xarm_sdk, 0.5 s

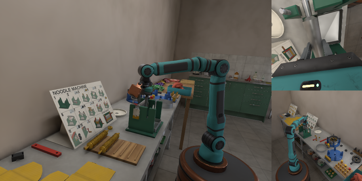R 600 348 149, 0 0 -100, -100 6 0, 36. Base. Camera 363 1311 455, 28 -94 -21, -95 -30 8
arm.set_servo_cartesian([600.4, 347.8, 149.5, -180.0, 0.2, -93.3])
arm.set_gripper_position(282)
base.move(0.0, 0.0, 0.0)

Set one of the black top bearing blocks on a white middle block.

arm.set_servo_cartesian([600.2, 347.8, 148.1, -180.0, 0.1, -93.8])
arm.set_gripper_position(359)
base.move(0.1, 0.0, 0.0)
